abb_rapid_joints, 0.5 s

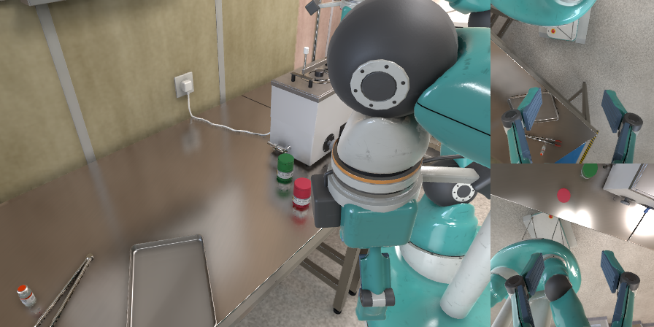R joints -8 -10 83 -22 108 16, 303 -325 407, 0 -2 -100, -26 -97 2, 74. L joints -19 2 79 -12 111 23, 336 218 403, -12 -10 -99, -11 99 -9, 78. Torso joints 538. Camera 420 463 710, 11 -80 -60, -99 -14 0
T_ROB_R: MoveAbsJ [-7.9,-9.5,83.4,-22.1,107.7,16.1], vmax, fine, tool0;
T_ROB_R: g_MoveTo 74.0;
T_ROB_L: MoveAbsJ [-18.8,1.7,78.6,-11.6,110.6,22.9], vmax, fine, tool0;
T_ROB_L: g_MoveTo 78.0;
Set_torso [537.9];

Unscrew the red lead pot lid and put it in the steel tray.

T_ROB_R: MoveAbsJ [-5.5,-10.0,94.2,-23.1,97.6,38.9], vmax, fine, tool0;
T_ROB_L: MoveAbsJ [-16.9,7.6,87.5,3.1,101.0,35.2], vmax, fine, tool0;
